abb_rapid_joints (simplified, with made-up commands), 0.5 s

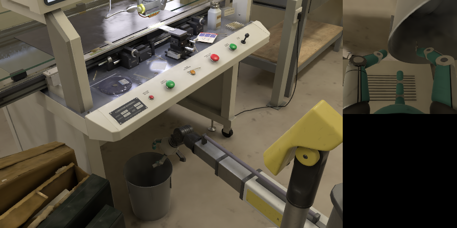R joints -34 118 116 10 -54 -78, 708 485 301, 41 44 -80, -38 88 29, 69, tips 0 -40 147, 42 24 146, -34 20 147. Torso joints 18. Camera -555 480 1432, 82 -4 -58, -6 -100 -3
MoveAbsJ [-33.9,117.7,115.8,9.9,-54.3,-77.7], v10, fine, tool0;
g_MoveTo 69.5;
Set_thumb [0.0,-40.1,146.6];
Set_index [41.8,24.3,145.8];
Set_middle [-34.4,20.1,146.7];
Set_torso [18.0];

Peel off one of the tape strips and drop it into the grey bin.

MoveAbsJ [-31.9,125.2,123.4,10.2,-54.0,-78.5], v80, fine, tool0;
g_MoveTo 64.3;
Set_thumb [0.0,-40.2,146.6];
Set_index [34.2,19.7,146.4];
Set_middle [-34.3,20.2,146.6];
Set_torso [16.6];
